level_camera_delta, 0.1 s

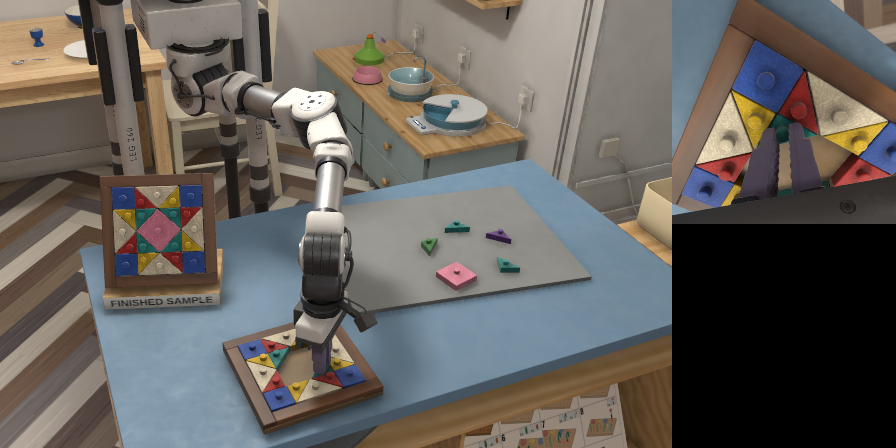R -13 897 954, 0 100 1, -38 1 -93, 11. Base. Camera 936, 1 54 84, 100 -1 0

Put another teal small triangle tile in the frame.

R500500500500500500515 B500500500
